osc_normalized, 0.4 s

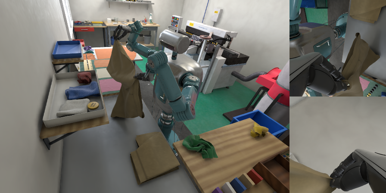R 451 -203 591, 69 23 -69, 63 29 72, 0, tips 14 37 125, 21 49 125, 5 52 126. L 419 179 477, 50 -76 -42, 75 14 64, 0, tips 16 -35 125, 21 -50 126, 5 -47 126. Base. Camera 678 831 860, -35 -73 -59, -92 38 7

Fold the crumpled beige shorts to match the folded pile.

[-0.133, -0.010, 0.189, 0.017, -0.073, -0.015, 1.00, 0.000, 0.000, 0.000, 0.000, 0.000, 0.000, 0.000, 0.000, 0.000, -0.066, -0.019, 0.129, 0.000, 0.000, 0.000, 1.00, 0.000, 0.000, 0.000, 0.000, 0.000, 0.000, 0.000, 0.000, 0.000, 0.000, 0.000, 0.000]
